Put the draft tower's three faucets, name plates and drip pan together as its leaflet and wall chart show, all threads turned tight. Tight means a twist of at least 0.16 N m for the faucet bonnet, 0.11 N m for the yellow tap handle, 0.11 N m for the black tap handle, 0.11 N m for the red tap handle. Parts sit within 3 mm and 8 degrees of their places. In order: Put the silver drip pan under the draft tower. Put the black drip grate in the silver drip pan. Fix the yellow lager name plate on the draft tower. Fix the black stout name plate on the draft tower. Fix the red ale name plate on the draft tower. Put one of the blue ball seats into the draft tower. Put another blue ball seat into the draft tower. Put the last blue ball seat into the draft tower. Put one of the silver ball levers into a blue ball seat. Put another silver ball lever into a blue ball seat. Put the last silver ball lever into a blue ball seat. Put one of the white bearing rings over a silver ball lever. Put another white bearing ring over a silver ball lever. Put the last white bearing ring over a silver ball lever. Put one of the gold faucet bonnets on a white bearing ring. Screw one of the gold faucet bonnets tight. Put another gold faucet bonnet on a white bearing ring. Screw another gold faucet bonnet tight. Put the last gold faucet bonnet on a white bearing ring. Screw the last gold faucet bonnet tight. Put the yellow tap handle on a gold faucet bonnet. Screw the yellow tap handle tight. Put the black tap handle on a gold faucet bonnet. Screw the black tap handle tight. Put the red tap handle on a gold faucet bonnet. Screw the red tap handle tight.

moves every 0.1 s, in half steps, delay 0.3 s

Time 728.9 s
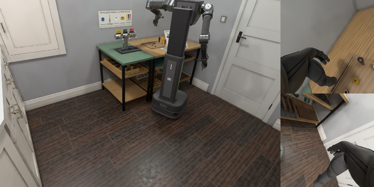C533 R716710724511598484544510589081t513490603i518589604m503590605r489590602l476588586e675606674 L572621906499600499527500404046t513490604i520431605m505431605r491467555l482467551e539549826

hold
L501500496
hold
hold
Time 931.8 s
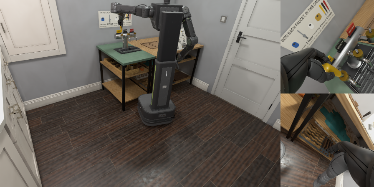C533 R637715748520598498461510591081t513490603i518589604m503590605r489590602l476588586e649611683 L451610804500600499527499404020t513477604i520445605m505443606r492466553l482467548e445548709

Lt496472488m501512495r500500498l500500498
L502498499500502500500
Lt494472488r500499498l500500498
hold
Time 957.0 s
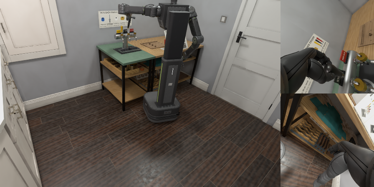C533 R657715764520598498461510592081t513490603i518589604m503590605r490590602l476588586e669611699 L473600820482594529489528405021t513480605i521446606m505447605r491464547l482465543e463550713

hold
L502498499498492496500
L499498498496484493500
L497500499493474490500
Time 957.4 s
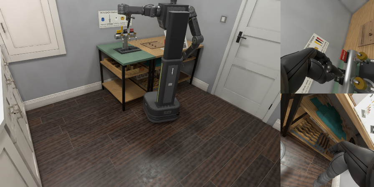C533 R656715763520598498461510592081t513490603i518589604m503590605r489590602l476588586e668611698 L473600820482594529489528405021t513480605i521446606m505447605r491464547l482465543e463550713

L497500499491466487500
L496500502490462485500
L496498502490460485500
L496500502488460486500
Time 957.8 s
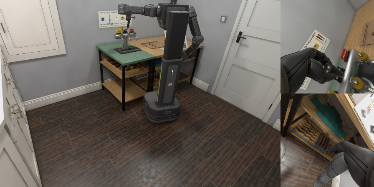C533 R656715763520598498461510592081t513490603i518589604m503590605r489590602l476588586e668611699 L472600820484595525499525403021t513480605i521446606m505447605r491464547l482465543e463550714

L497500499487460484500
L497500499489460483500
L497500499490462485500
L497500499491466487500
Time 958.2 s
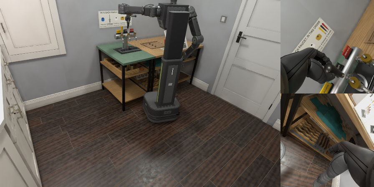C533 R656715763520598498461510592081t513490603i518589604m503590605r489590602l476588586e668611699 L472601820488598515524518405021t513480605i521446606m505447605r491464547l482465543e463550718

L497500499492470489500
L500500500493474490500
L500502500494478492500
L499508498494484494500
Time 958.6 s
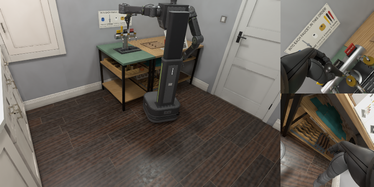C533 R656715763520598498461510592081t513490603i518589604m503590605r489590602l476588586e668611699 L471601820495600508545509411021t513480605i521446606m505447605r491464547l482465543e464549723

L496512497
L499510498
L499506498
hold
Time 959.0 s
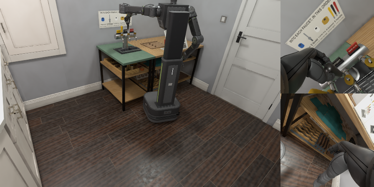C533 R656715763520598498461510592081t513490603i518589604m503590605r489590602l476588586e668611699 L470603820499600503557503418021t513480605i521446606m505447605r491464547l482465543e465550726

hold
hold
L514500492500500504500e499494503
L523502488498498508500e500494504
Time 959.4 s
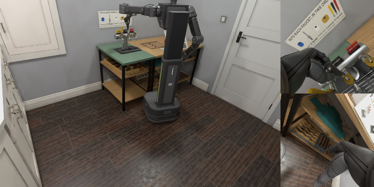C533 R656715763520598498461510592081t513490603i518589604m503590605r490590602l476588586e668611699 L470604820499600503557503418021t513480605i521446606m505447605r491464547l482465543e465550726

L526504489498498508500e499496507
L519504492e502500504
L511506494e499502503
hold
L503506496
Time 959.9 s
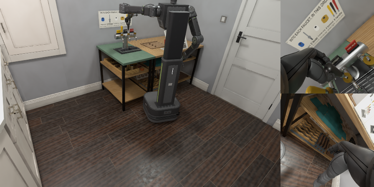C533 R656715763520598498461510592081t513490603i518589604m503590605r489590602l476588586e668611699 L472604819496600502557504418021t513480605i521446606m505447605r491464547l482465543e465549727

L502504499
L502506499
L502506499
hold
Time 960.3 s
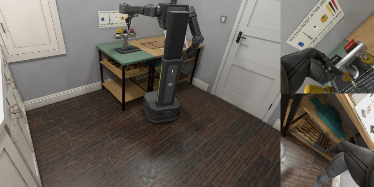C533 R656715763520598498461510592081t513490603i518589604m503590605r489590602l476588586e668611698 L473606818495600502557504418021t513480605i521446606m505447605r491464547l482465543e465550727

L502506499
hold
hold
L500496500
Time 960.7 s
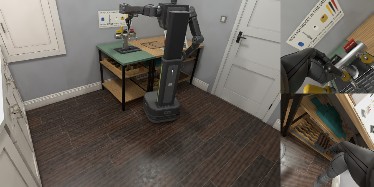C533 R657715763520598498461510592081t513490603i518589604m503590605r490590602l476588586e668611699 L474606818495600502557504418021t513480605i521446606m505447605r491464547l482465543e465550727

L499488498
L493486499502502499500
L487486500
L482488501504500500500
L480490501506500499500
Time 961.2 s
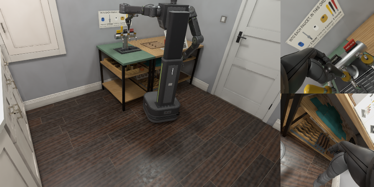C533 R656715763520598498461510592081t513490603i518589604m503590605r489590602l476588586e668611698 L473605818496600502557504418021t513480605i521446606m505447605r491464547l482465543e465549727

hold
hold
L500498500
hold
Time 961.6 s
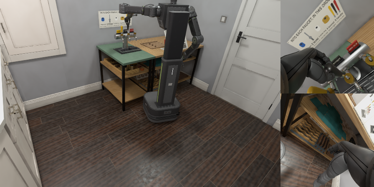C533 R656715763520598498461510592081t513490603i518589604m503590605r489590602l476588586e668611698 L470603819496600504557506418021t513480605i521446606m505447605r491464547l482465543e465549726

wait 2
L516502496496500502500
L527506495493500504500
L527508495
L520508496
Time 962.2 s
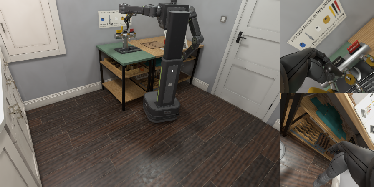C533 R656715763520598498461510592081t513490603i518589604m503590605r489590602l476588586e668611698 L470603819496600505557506418021t513480605i521446606m505447605r491464547l482465543e465550725

hold
L505504497
L501504497
L501506497
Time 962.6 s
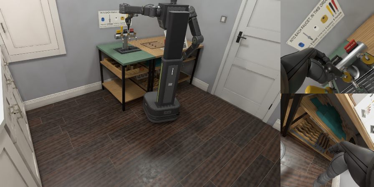C533 R657715763520598498461510592081t513490603i518589604m503590605r489590602l476588586e668611698 L473605819495600502557504418021t513480605i521446606m505447605r491464547l482465543e465550727

L502506499
L502508499
L502508499
hold
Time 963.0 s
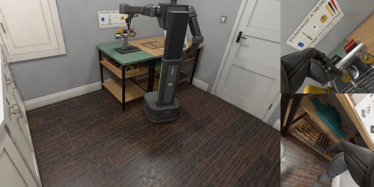C533 R656715763520598498461510592081t513490603i518589604m503590605r490590602l476588586e668611698 L474606819495600502557504418021t513480605i521446606m505447605r491464547l482465543e465550727

hold
L499498498
L499490498
L493486499501500497500
L487486500
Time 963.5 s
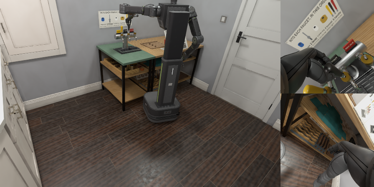C533 R657715763520598498461510592081t513490603i518589604m503590605r489590602l476588586e668611699 L474606819495600502557505418021t513480605i521446606m505447605r491464547l482465543e465550727

L482488501505500497500
L480490501505500497500
hold
hold
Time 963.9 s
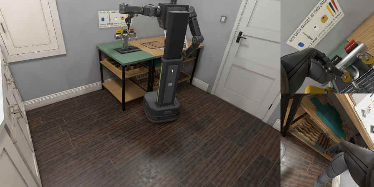C533 R656715763520598498461510592081t513490603i518589604m503590605r489590602l476588586e668611698 L473605819496600502557504418021t513480605i521446606m505447605r491464547l482465543e465550727

hold
hold
hold
L513502495503500501500
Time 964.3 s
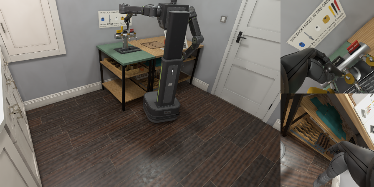C533 R656715763520598498461510592081t513490603i518589604m503590605r489590602l476588586e668611698 L470604819497600504557505418021t513480605i521446606m505447605r491464547l482465543e465550725

L525504491504500500500
L525506491
L519506492
L509506495
L505506497
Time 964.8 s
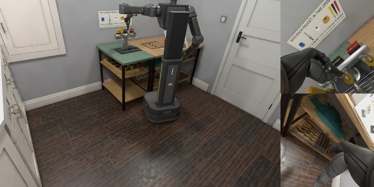C533 R656715763520598498461510592081t513490603i518589604m503590605r489590602l476588586e668611698 L472604819497600506557506418021t513480605i521446606m505447605r491464547l482465543e465550725

L504506498e499494503
L504504498
L504506498t505477493i496517493m501507497
L502508499
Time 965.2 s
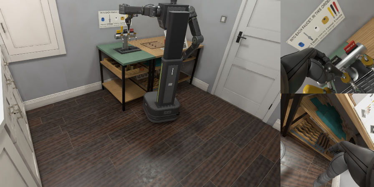C533 R656715763520598498461510592081t513490603i518589604m503590605r489590602l476588586e668611698 L473605818497600506557507418021t513480605i521446606m505447605r491464547l482465543e465551725

hold
Lm500505498
hold
hold
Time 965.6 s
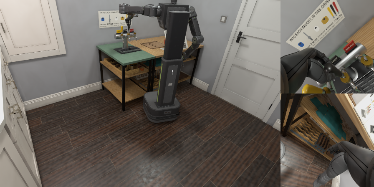C533 R657715763520598498461510592081t513490603i518589604m503590605r489590602l476588586e668611699 L474606818497600507557507418021t514480605i520446606m506447605r491464547l482465543e465550725

L500498500t502477493i498517494
L499488498
L494486501
L488486502501500497500
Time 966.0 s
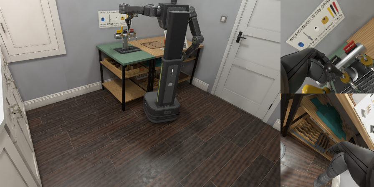C533 R657715763520598498461510592081t513490603i518589604m503590605r489590602l476588586e668611699 L474606818497600507557507418021t515480605i519446606m506447605r491464547l482465543e465550725

L483488502
L481490503
hold
L494496501
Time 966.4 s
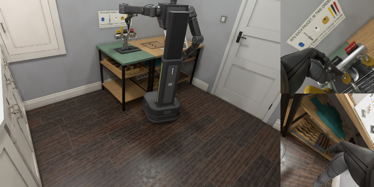C533 R656715763520598498461510592081t513490603i518589604m503590605r489590602l476588586e668611698 L472604819498600506557506418021t514480605i521446606m506447605r491464547l482465543e465550725

hold
hold
hold
hold
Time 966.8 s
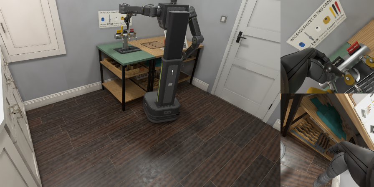C533 R656715763520598498461510592081t513490603i518589604m503590605r489590602l476588586e668611698 L470604819499600506557506418021t514480605i521446606m506447605r491464547l482465543e464549725

hold
L503500496t502477493
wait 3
L512502493
L521504489
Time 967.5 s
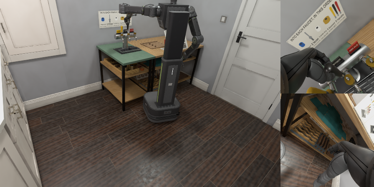C533 R656715763520598498461510592081t513490603i518589604m503590605r489590602l476588586e668611698 L470604819499600506557506418021t513480605i521446606m506447605r491464547l482465543e464549724

L523506488
L518506491
hold
L505504497
